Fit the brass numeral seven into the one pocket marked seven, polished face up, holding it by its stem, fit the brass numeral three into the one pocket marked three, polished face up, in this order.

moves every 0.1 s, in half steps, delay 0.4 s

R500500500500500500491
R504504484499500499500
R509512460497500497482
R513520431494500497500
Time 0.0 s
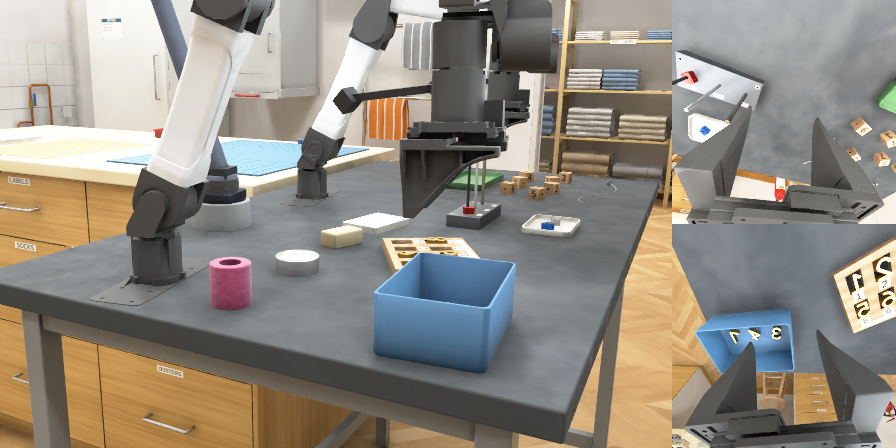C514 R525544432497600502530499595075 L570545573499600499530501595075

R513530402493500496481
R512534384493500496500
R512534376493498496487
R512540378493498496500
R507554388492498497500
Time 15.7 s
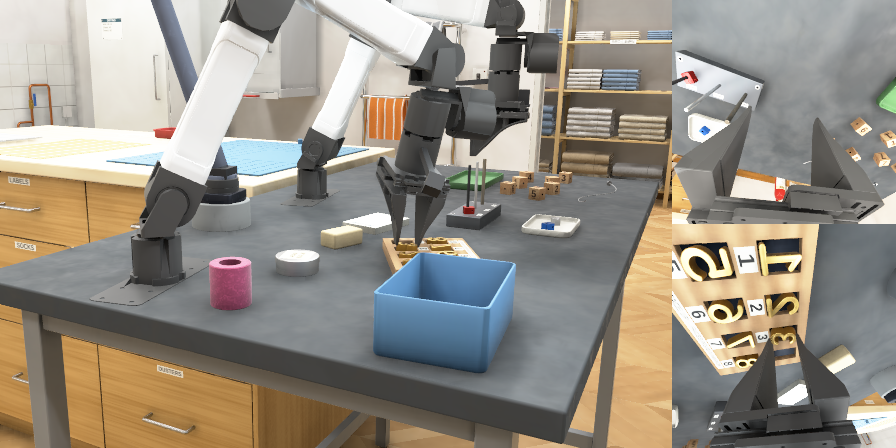C514 R526566480475594523404480479029 L570545573499600499530501595075

hold
R503492500511500492500
hold
hold
R500494500503500497510
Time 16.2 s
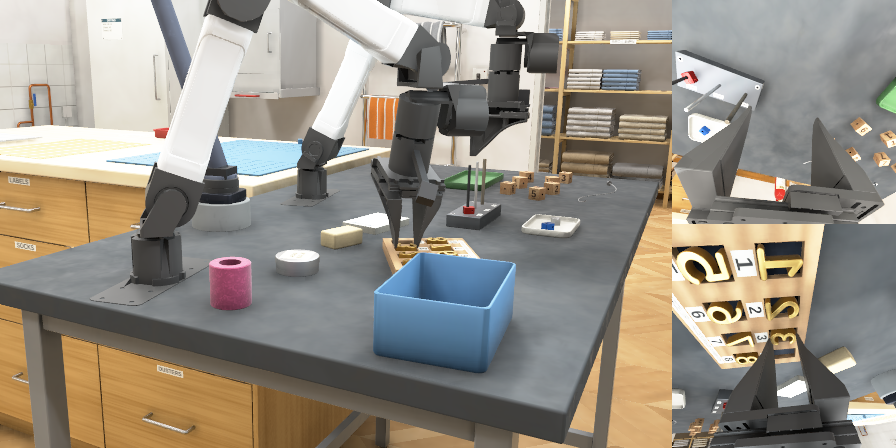C514 R526567479484593534403491479029 L570545573499600499530501595075

R500494500503500497508
hold
hold
R501492499
R504472499
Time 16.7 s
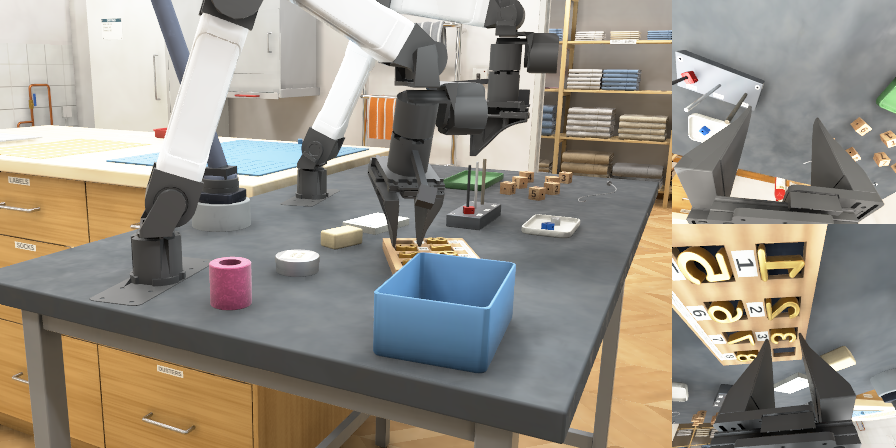C514 R527566480486592536403493479039 L570545573499600499530501595075

R506448500501500496510
R506420500
R501406496503500494516
R480410491503500497500
R456426487501500499511
R443442486500500500500
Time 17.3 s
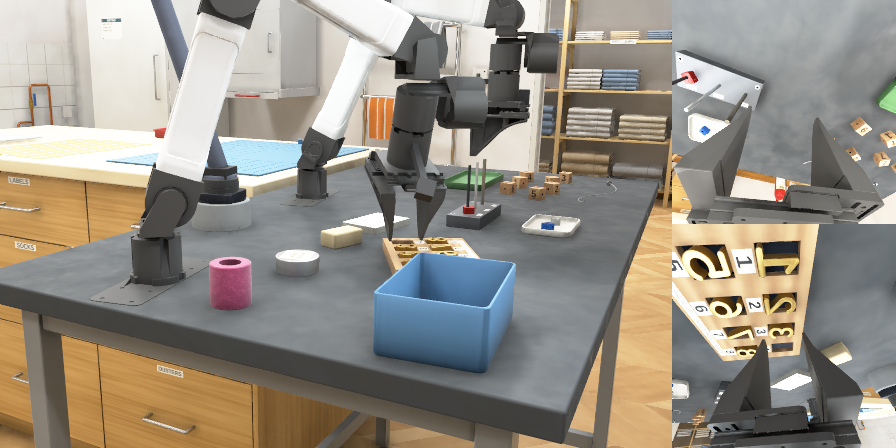C514 R526563479485592536403493479047 L570545573499600499530501595075

R443454486501500499505
R446470489
R456482490
R472490494
hold
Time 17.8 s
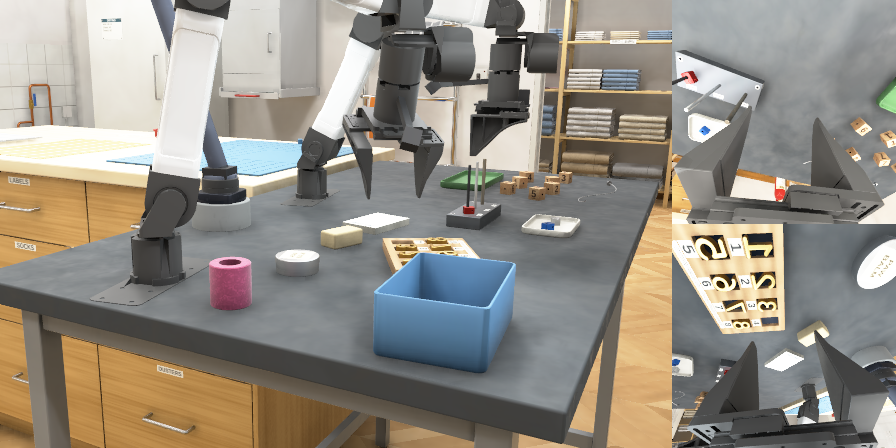C514 R520548477486592536402494479075 L570545573499600499530501595075

hold
hold
hold
hold
hold
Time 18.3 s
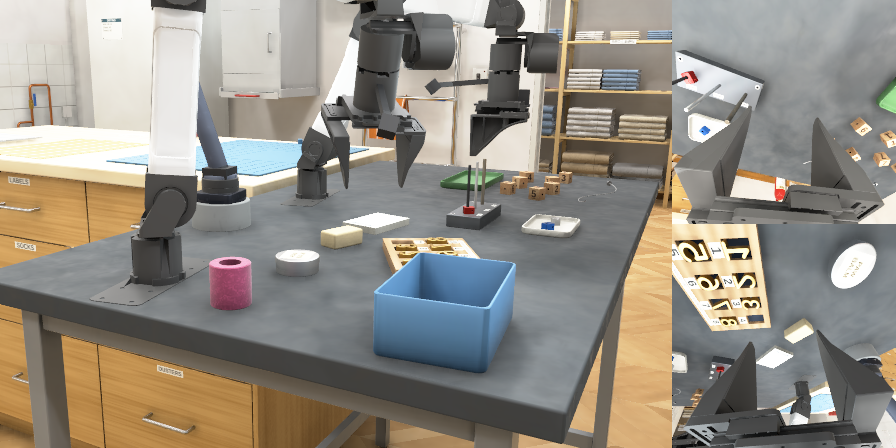C514 R514545476486592536402494479075 L570545573499600499530501595075

hold
hold
hold
hold
hold
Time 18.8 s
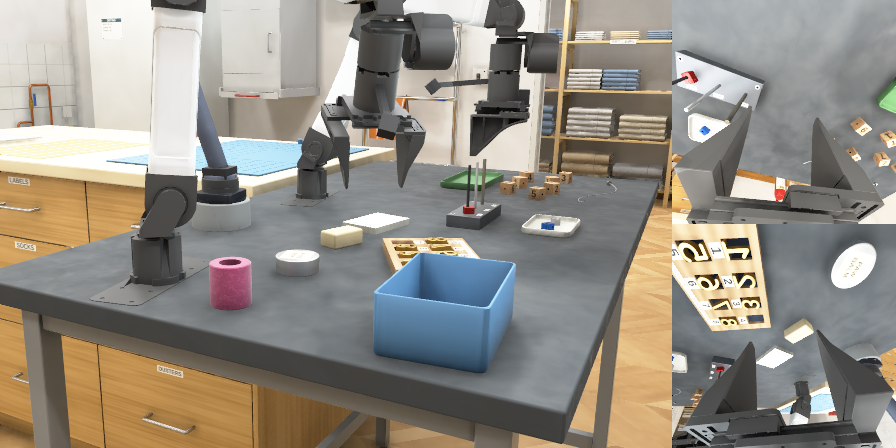C514 R514545476486592536402493479075 L570545573499600499530501595075

hold
hold
hold
hold
hold
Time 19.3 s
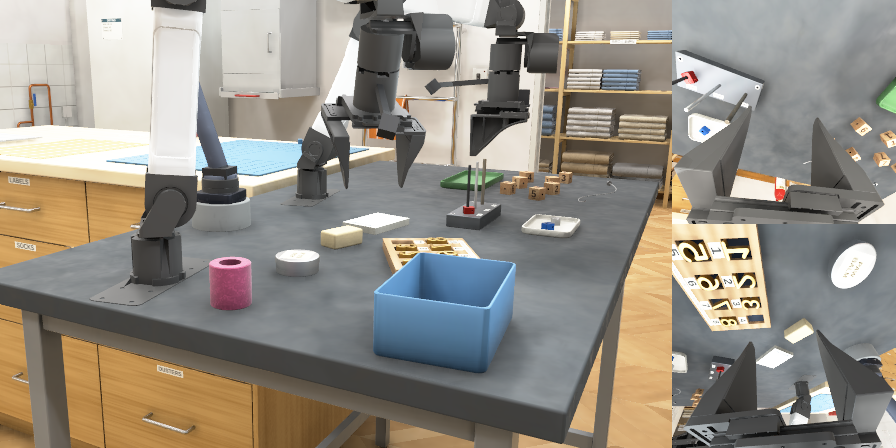C514 R514545476486592536402493479075 L570545573499600499530501595075

done
